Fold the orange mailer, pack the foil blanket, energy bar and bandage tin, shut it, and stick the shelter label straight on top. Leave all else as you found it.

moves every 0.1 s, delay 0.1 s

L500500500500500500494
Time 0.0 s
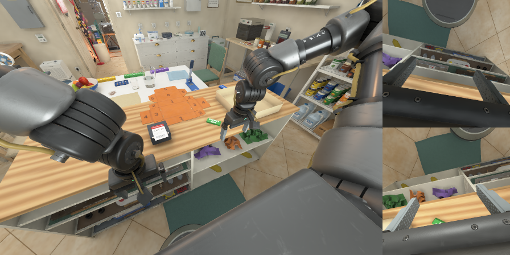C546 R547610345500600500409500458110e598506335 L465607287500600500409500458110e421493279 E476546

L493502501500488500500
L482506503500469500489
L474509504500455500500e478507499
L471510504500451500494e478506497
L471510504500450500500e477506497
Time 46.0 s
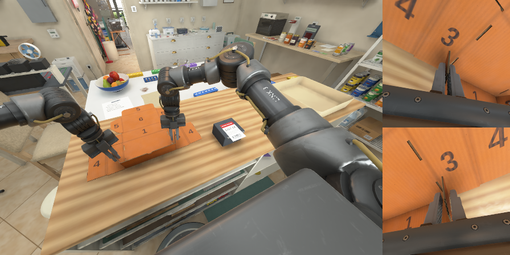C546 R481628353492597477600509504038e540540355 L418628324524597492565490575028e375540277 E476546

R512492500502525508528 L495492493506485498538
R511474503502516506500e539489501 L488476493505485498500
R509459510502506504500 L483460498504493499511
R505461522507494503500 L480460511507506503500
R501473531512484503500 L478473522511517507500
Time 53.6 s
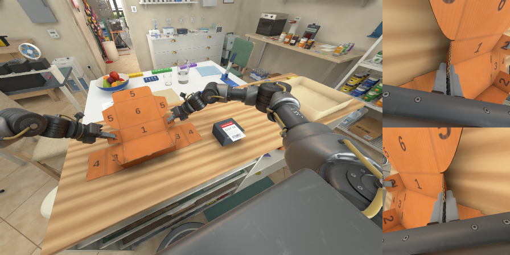C546 R467625385424564511552551569003e577568355 L403625353549580533586449496003e366555268 E476546

R505501494508487499500 L501501489495518509500
R505503491503481489500 L500502490504512508500
R506504490498478479500 L498502492509508506500
R508504492499477478497 L497503494515508506500
R510506494504478484500 L496504494520511506500
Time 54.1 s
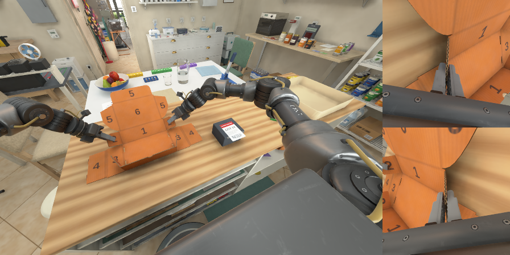C546 R469625382434574492537542583007e569560357 L404626349548583529587457477006e365552267 E476546

R511507497512477496497 L496506494524516505500
R510508500517475507500 L495507496524521505500
R509508503518474512500 L494508498523525506500
R506507506519473513500 L493507501522527507500
R501504505517471512500 L495504503521529506500
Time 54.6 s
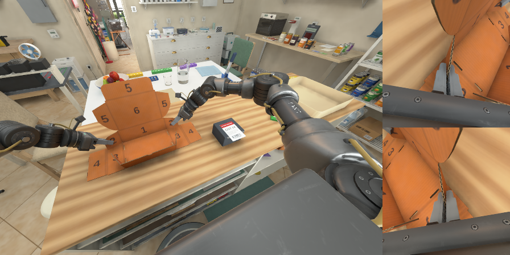C546 R473628382429568481490517598003e571560357 L401628347560568543570482431002e358559256 E476546

R499502505517470510500 L495502503519530506500
R498501505518470508497 L496501504518530509500
R498501504521472507500 L498501504519528512500
R499500502524475507500 L500500503520525514500
R499499499527478506500 L502499501522522516500
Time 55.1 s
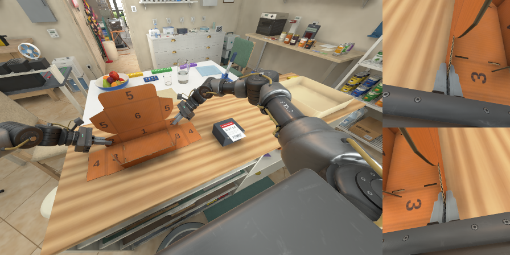C546 R473629384431566470446481582002e563558357 L400629349568565534529519406002e362557262 E476546

R499498497529481506500e504479500 L503498499523518519500
R499499495531485506500 L503498497525515520500
R500499494532489506500 L504499496526511520500
R501500493533491507500 L505499495527509520500
R502501492533494509500 L505501494528506520500e487497477
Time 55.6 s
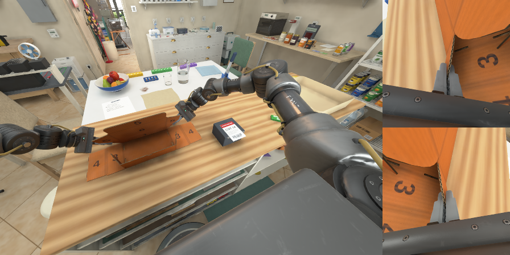C546 R473628382428568490436438545002e570550357 L401628347553568550495562422002e358551256 E476546

R502502492532496510500e519501497 L505501493528504518500e487502476
R502502493521498507500 L504501495519502512500
R501501496509499503500e511508498
L500501501
R499502501
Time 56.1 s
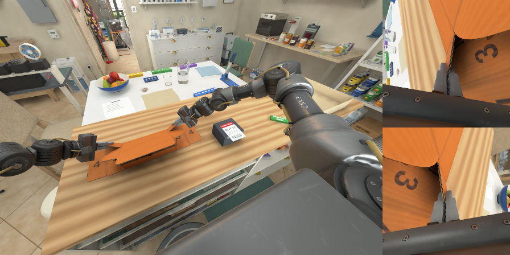C546 R474629380422563504440424526002e578552356 L403629345546563562483575437002e354552250 E476546

L500500501501499500500
L500500501
hold
R499501502495501498500 L499500503495499497500
R497500505483502494500 L498499506485498491500
